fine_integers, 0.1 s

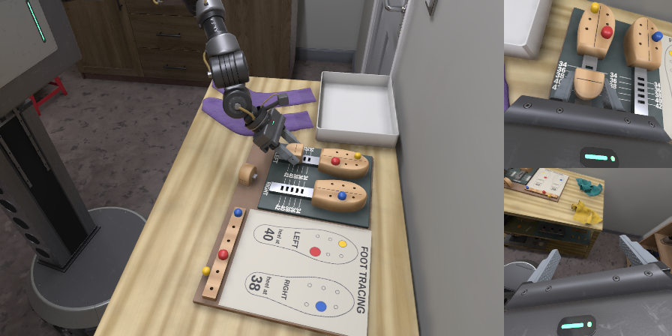R 215 -590 1177, 80 13 -58, 39 -85 34, 110. L 754 170 869, 73 8 -68, 11 -99 0, 47. Base. Camera 931 -567 1558, -27 66 -70, 93 35 -3
21472,-59008,117668,25690,7939,13709,11000,75360,17005,86915,-28370,-1559,-12379,4735,0,0,0

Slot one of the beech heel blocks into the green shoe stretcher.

21470,-59003,117668,25688,7940,13708,11000,75352,17008,86624,-28366,-1539,-12380,3783,6,0,-3
